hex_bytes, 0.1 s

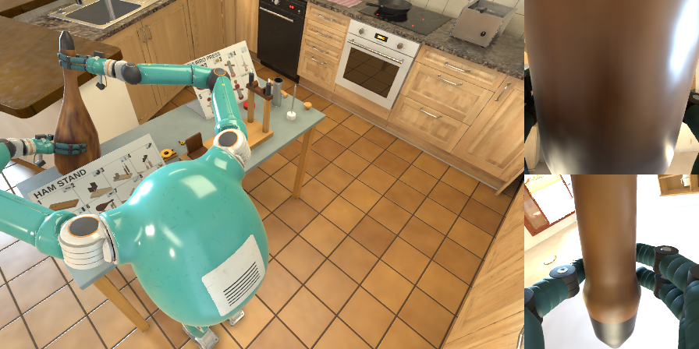R -656 526 982, -98 -11 19, -14 -32 -94, 33, tips 0 -26 145, 12 23 146, -12 26 146. L -726 828 875, 45 50 74, -85 -1 53, 103, tips 0 59 146, 12 -61 147, -12 -61 147. Base. Camera 1788, 3 75 66, 100 -5 0

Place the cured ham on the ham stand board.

7E6804804800800800FFF8008008008008008008008008007DD8007E38008008004C7800800800800800800800800800800800800
